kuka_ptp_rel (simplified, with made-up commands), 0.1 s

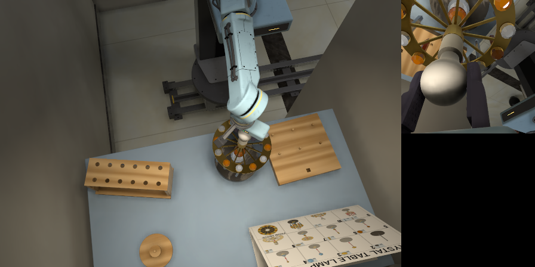R joints 26 50 24 53 -48 96 -173, 688 -178 1076, -1 0 -100, -68 -73 1, 44. Torso joints 546. Base. Camera 996 -347 1947, -35 6 -94, 21 98 -2

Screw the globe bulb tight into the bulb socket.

PTP_REL {A1 0.02, A2 0.04, A3 0.01, A4 0.04, A5 0.02, A6 -0.05, A7 -0.02}
GRIP(38.6)
